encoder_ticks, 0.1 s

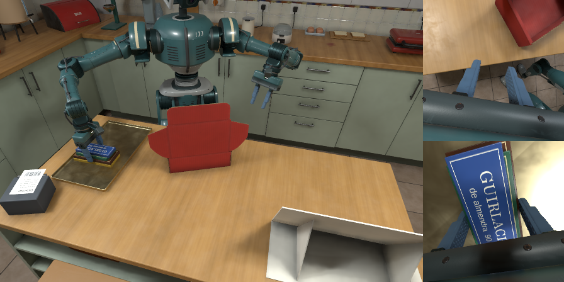R joints 57 69 -64 89 82 -82 -48, 459 -424 34, 3 7 -100, 91 -41 0, 75. L joints 61 61 -42 110 90 -92 0, 460 253 203, 21 -34 -92, -70 -70 10, 40. Torso joints 420. Base. Camera 1371 -95 778, -77 13 -63, 17 99 0
2699,2832,1320,3059,2985,1115,1498,75,2740,2737,1570,3302,3070,998,2046,40,420,0,0,2048

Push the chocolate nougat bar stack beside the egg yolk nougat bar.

2698,2830,1319,3055,2985,1116,1491,85,2740,2737,1570,3301,3070,998,2046,40,420,0,0,2048
